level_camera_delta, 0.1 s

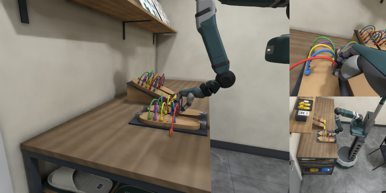R 154 252 738, -47 86 -22, -65 -17 74, 3, tips 16 39 123, 24 56 125, 6 58 125. Base. Camera 307, 0 25 97, 100 -1 0

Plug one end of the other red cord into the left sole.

R500501500500500500497t500513496i498493498m500492497 B500500500
